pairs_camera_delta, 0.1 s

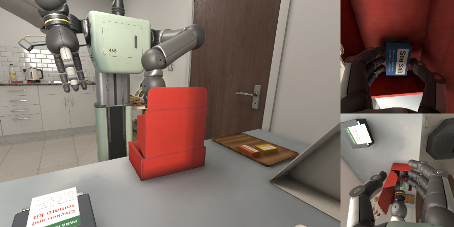R -264 -82 503, 22 97 11, -43 -1 90, 45, tips 0 -32 144, 23 31 146, 0 31 146, -23 31 146. L -54 141 632, 0 99 17, 35 16 -92, 52, tips 0 36 145, 23 -34 147, 0 -34 147, -23 -34 147. Base. Camera 1146, 3 -97 -22

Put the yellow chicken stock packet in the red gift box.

R: position x=+0 y=+0 z=+0 grip=+1 thumb thumb_x=+0 thumb_y=+0 thumb_z=+0 index index_x=+0 index_y=+0 index_z=+0 middle middle_x=+0 middle_y=+0 middle_z=+0 | L: position x=+1 y=-1 z=+0 grip=+1 index index_x=+0 index_y=-1 index_z=+0 middle middle_x=+0 middle_y=+0 middle_z=+0 ring ring_x=+0 ring_y=-1 ring_z=+0 | base forward=+0 left=+0 turn_left=+0.0
